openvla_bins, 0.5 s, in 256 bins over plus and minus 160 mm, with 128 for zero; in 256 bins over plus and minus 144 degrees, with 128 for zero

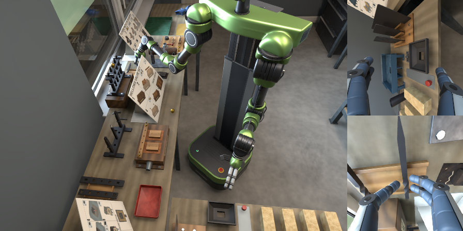R -268 -401 1873, 2 83 56, 99 7 -13, 20, tips 0 -19 145, 12 18 146, -12 18 146. L 280 349 1146, -34 94 -3, 23 11 97, 126, tips 0 75 145, 12 -74 147, -12 -74 147. Base. Camera 1214, -6 -64 -77

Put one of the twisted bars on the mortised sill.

129 136 137 128 128 128 40 128 128 128 128 128 128 128 128 128 128 128 128 128 128 128 255 128 128 128 128 128 128 128 128 128 128 128 128
